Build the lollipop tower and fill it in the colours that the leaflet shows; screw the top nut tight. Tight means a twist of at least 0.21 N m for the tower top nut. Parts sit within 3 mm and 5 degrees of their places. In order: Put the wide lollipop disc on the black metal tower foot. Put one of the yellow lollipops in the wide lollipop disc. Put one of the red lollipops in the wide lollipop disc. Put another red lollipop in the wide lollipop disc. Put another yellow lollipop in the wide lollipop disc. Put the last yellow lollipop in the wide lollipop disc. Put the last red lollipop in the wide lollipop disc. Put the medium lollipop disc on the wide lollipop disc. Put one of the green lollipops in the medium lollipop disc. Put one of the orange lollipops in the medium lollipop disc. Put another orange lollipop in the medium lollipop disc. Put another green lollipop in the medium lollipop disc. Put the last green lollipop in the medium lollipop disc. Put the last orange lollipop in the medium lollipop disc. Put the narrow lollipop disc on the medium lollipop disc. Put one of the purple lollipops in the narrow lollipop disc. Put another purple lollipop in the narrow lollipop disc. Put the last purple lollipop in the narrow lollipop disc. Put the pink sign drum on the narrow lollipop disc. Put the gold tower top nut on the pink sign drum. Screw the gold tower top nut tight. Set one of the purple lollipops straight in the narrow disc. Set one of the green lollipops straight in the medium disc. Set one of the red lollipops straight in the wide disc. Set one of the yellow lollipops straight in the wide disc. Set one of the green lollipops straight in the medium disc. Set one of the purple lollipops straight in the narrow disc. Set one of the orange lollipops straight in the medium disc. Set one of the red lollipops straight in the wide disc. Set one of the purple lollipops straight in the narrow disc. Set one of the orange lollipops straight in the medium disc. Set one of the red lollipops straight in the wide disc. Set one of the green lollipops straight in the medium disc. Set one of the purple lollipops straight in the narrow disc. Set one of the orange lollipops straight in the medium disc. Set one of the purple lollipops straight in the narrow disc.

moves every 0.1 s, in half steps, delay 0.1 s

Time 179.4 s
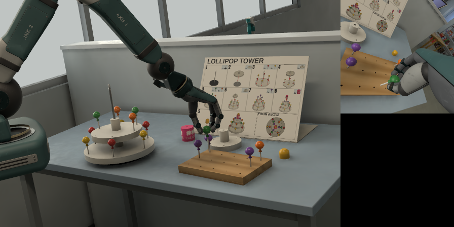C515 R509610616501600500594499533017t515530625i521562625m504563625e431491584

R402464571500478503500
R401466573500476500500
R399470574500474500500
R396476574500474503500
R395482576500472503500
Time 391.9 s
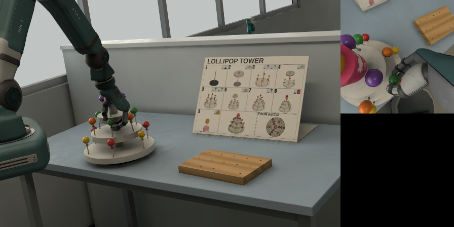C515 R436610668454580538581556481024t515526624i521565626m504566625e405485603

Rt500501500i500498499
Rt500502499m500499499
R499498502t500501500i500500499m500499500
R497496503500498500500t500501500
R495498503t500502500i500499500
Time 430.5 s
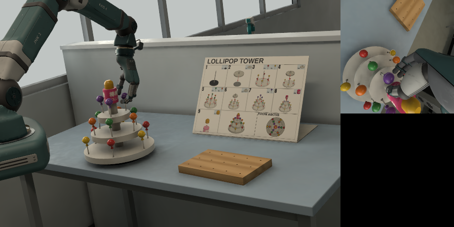C515 R446596690449582525543550425033t514523624i522571625m504571625e416504624

hold
R500498500
R500482500
R500464500
R501450498
R508448497501504498500
R521468491503512497500
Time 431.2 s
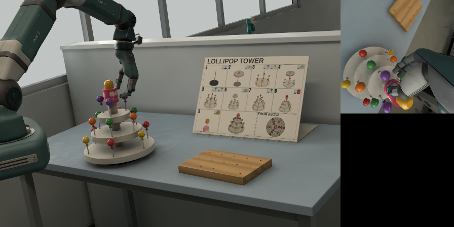C515 R446589690449582525543550425033t514523624i522571625m504571625e415502623

R534498485504518495500
R548524478507526492500
R556540474506530490500
R546538477507526492500
R531532485505518494500
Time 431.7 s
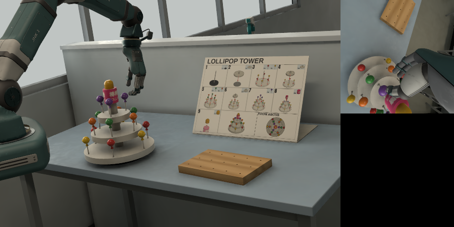C515 R456590685461584537531551420033t514523624i522571625m504571625e418499618

R512532495
R503540500
R499546502500502500500
R497546500
R498542499500500500500
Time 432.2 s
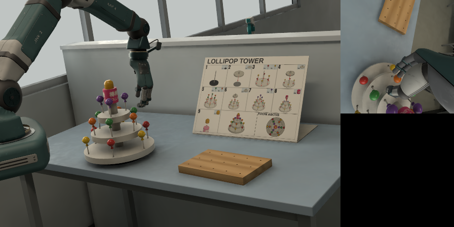C515 R461600684466584542526551418033t514523624i522571625m504571625e420502619

R500534500
R500520500
hold
hold
hold
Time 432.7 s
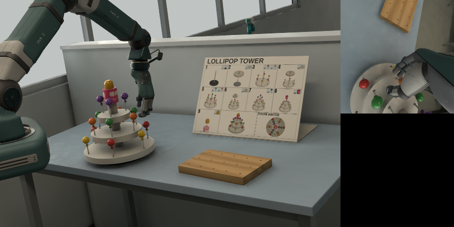C515 R461607684466584542526551418033t514523624i522571625m504571625e422504621

R499500502
R496500502
R494498500
R494498498500498500500
R494500498
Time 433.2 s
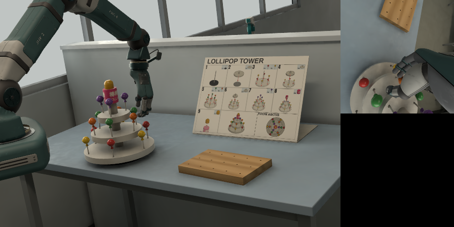C515 R460607684466584542526551418033t514523624i522571625m504571625e421504621

R494500498
R494500498
R493500499
hold
hold
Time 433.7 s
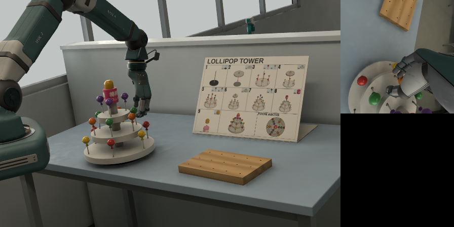C515 R458607683466584542527551419033t514523624i522571625m504571625e421503621

hold
hold
R498500499500498500500
hold
hold
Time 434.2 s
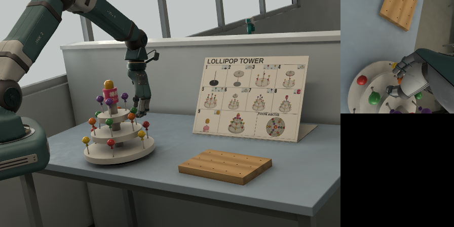C515 R458607683465584542527551419033t514523624i522571625m504571625e420503621

hold
hold
R503498500
R506496500500502500500
hold
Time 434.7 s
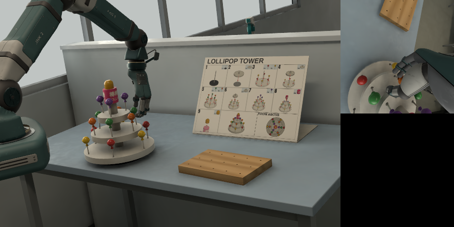C515 R458607683465584542527551419033t514523624i522571625m504571625e420503621

hold
hold
R509484502
R516466503500502500500
R520450501500504500500
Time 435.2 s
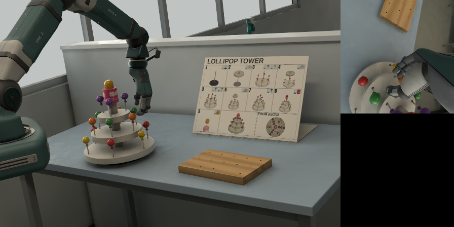C515 R460604684466584542527551418033t514523624i522571625m504571625e421503621

R517442496500504500500
R494448482499504502500
R465458467496504502500
R434464454496502502500
R414464447493500502500
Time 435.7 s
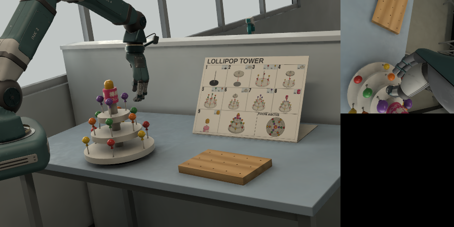C515 R457592679467585542523550417033t514523624i522571625m504571625e418497615

R396462458492494503500
R389462479490490502500
R391464504492486501500
R398470520492484501500
R419488523493484502500
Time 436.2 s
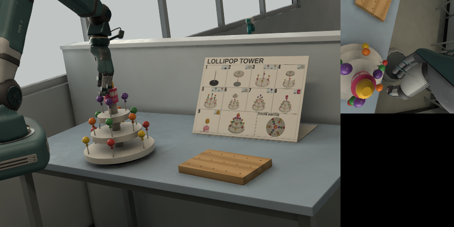C515 R429582673464587534529545416033t514523624i522571625m504571625e402485606

R445510518496488502500
R474544509497492500500
R492570503
R500574500
R503568500
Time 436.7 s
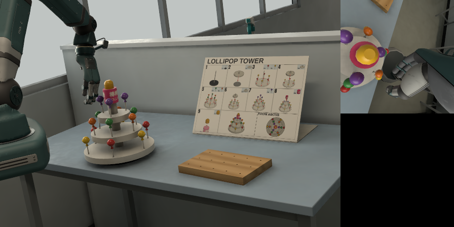C515 R418592677461588528535542417033t514523624i522571625m504571625e399487611

R501558498
R501552498
R500542500
R500534500
R498520499
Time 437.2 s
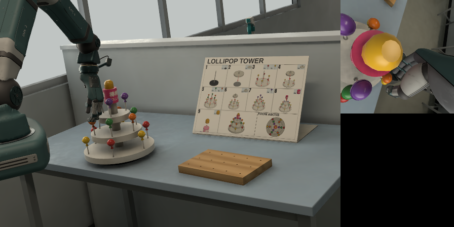C515 R418607677461588528535542417033t514523624i522571625m504571625e401493619

hold
hold
hold
R499500504
R498500506
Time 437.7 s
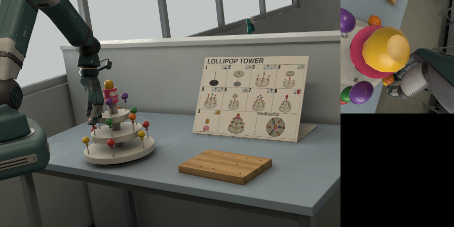C515 R418608677461588528535543417033t514523624i522571625m504571625e401493619

R498498506
R499498504500498500500
R497500503
R497500503
R499500504
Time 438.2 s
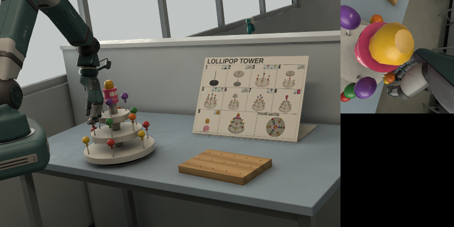C515 R417607678461588528536543417033t514523624i522571625m504571625e401494620

R499500504
hold
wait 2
R500500500
R499500502
R499500502500498500500
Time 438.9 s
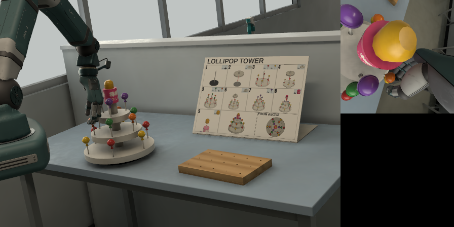C515 R417607679461588528536542417033t514523624i522571625m504571625e401494620

R499500502
hold
hold
R503498497
R502496494500502500500
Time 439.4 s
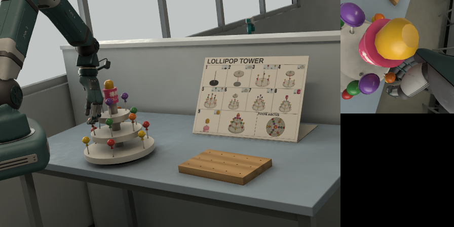C515 R417608679461588528537543417033t514523624i522571625m504571625e401494620

hold
hold
R501500498
hold
hold
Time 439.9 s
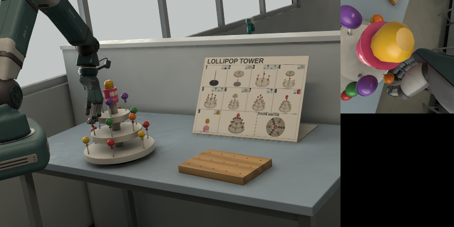C515 R417607679461588528536542417033t514523624i522571625m504571625e401494620

R500500500
R504492498
R509478492500502500500
R517454486500506500500
R527430481500508500500
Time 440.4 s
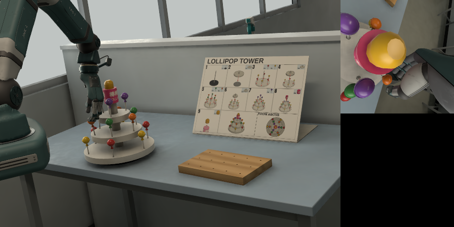C515 R418604677461588528535542416033t514523624i522571625m504571625e401493618

R526418482
R518420492502500501500
R516432500506488502500
R523444507510472506500
R535450509515458507500
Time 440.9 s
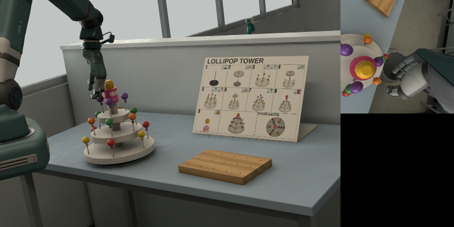C515 R424584675459586530537546419033t514523624i522571625m504571625e400486608

R541446511519450508500
R543444511519446506500
R542442512520444504500
R542444515519444503500
R541444514516442500500
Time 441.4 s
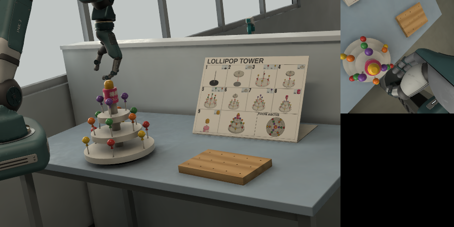C515 R435569678442579519566560454033t514523624i522571625m504571625e403484603

R539444513515442497500
R539444513517442496500
R536444513514442496500
R535446514511442494500
R534448513512444492500
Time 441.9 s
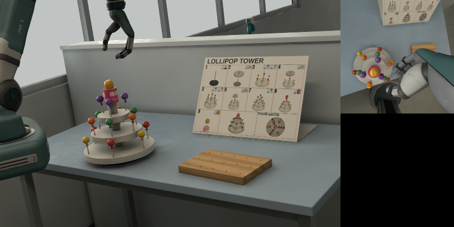C515 R445553680439579497579561502033t514523624i522571625m504571625e406485603

R531452510511448491500
R523460507507458492500
R516472506504470495500
R509484505503482497500
hold
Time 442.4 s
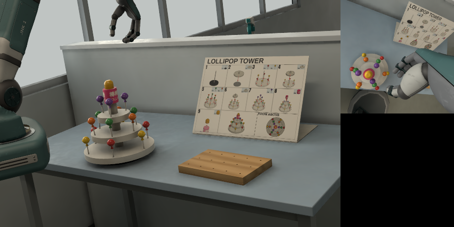C515 R452543682449584480575554537033t514523624i522571625m504571625e408486604

hold
hold
hold
hold
hold
